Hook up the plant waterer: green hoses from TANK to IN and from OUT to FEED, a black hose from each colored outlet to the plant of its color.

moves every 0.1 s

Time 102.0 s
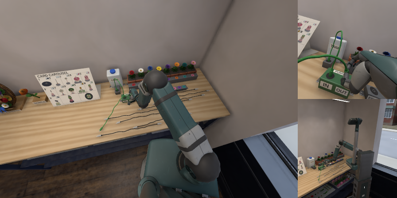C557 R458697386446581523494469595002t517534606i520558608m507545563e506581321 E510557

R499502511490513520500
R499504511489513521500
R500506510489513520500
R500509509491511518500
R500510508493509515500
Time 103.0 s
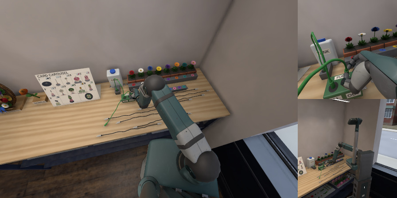C557 R456701392423558525527495596003t517534607i520558608m507545563e506591325 E510557

hold
R501501500497500496500
R502502501494499493500t504516491i502484490
R502502501493498492500t504517490i502484489
R502503500493498492500t503518490i503483489
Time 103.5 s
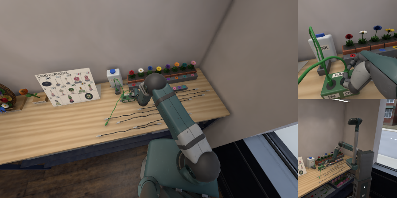C557 R457702392428567518525500597003t520533607i519557608m507545563e507588325 E510557

R501504500t502519489
R501506500
R500508500
R500507500
R500508499
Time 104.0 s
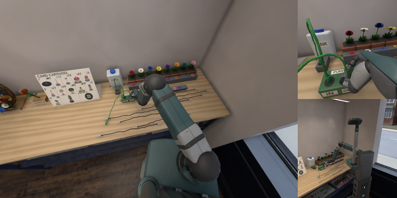C557 R457706392430569516524502597002t521534607i518557607m507545563e507590325 E510557

R501508499
R501507499
Rt499516491
hold
hold
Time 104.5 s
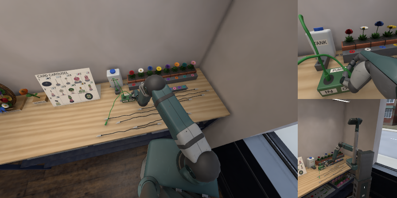C557 R457707392430570516524502597001t521535606i518557607m507545563e506592326 E510557

hold
hold
hold
hold
R499503499t499517490i504482488
